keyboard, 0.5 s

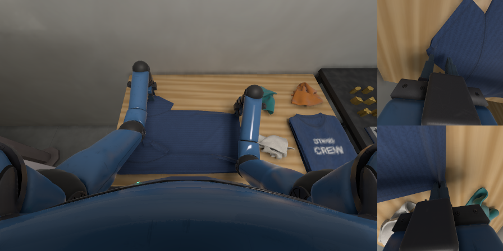R 286 730 449, -1 99 13, -1 -13 99, 5. L -223 712 566, 0 100 8, 1 8 -100, 31. Base. Head 0 63. Camera 1563, 0 89 45, 100 0 0

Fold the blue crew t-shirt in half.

R> x5 L> f25 w6 k4 z5
